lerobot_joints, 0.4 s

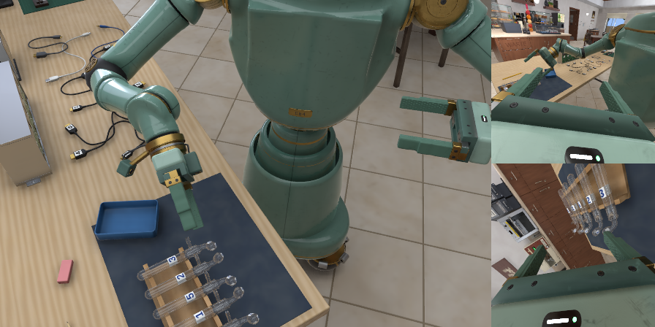R joints 50 45 -39 118 63 -65 -41, 593 -149 935, 70 49 -51, -53 -12 -84, 110. L joints 40 56 -15 114 -62 83 -93, 423 178 1072, -11 -99 -7, -98 12 -15, 110. Torso joints 240. Camera 957 13 1527, -65 -12 -75, -19 98 0
{"right_j1.pos": 50.4, "right_j2.pos": 45.0, "right_j3.pos": -39.4, "right_j4.pos": 118.1, "right_j5.pos": 62.5, "right_j6.pos": -64.6, "right_j7.pos": -41.5, "right_grip.pos": 100, "left_j1.pos": 40.1, "left_j2.pos": 56.1, "left_j3.pos": -15.0, "left_j4.pos": 113.5, "left_j5.pos": -61.6, "left_j6.pos": 82.9, "left_j7.pos": -93.1, "left_grip.pos": 100, "t1.pos": 239.8}

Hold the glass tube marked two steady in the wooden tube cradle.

{"right_j1.pos": 69.5, "right_j2.pos": 39.2, "right_j3.pos": -54.6, "right_j4.pos": 105.8, "right_j5.pos": 82.6, "right_j6.pos": -88.5, "right_j7.pos": -42.2, "right_grip.pos": 100, "left_j1.pos": 39.9, "left_j2.pos": 56.1, "left_j3.pos": -15.0, "left_j4.pos": 113.4, "left_j5.pos": -61.6, "left_j6.pos": 83.0, "left_j7.pos": -93.3, "left_grip.pos": 100, "t1.pos": 240.7}
